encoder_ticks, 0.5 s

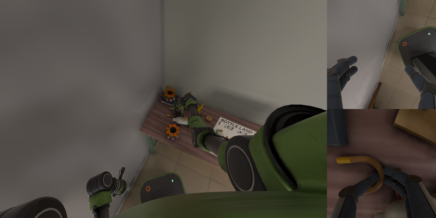R joints 14 23 54 41 -68 96, 612 -287 867, 0 0 -100, -54 -84 0, 7, tips 0 -13 145, 12 12 147, -12 11 147. L joints 4 -44 133 20 -101 56, 194 222 959, 17 23 -96, -49 -82 -29, 100, tips 0 59 145, 12 -58 147, -12 -58 146. Torso joints 790. Base. Camera 100 -19 1783, 53 -15 -83, -27 -96 0
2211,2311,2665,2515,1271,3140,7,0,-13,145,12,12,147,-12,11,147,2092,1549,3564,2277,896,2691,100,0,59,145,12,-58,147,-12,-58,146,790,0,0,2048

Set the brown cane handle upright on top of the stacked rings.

2200,2266,2813,2481,1209,3175,0,0,-3,141,12,4,144,-12,3,144,2094,1548,3565,2277,897,2689,100,0,59,145,12,-59,146,-12,-58,146,790,0,0,2048
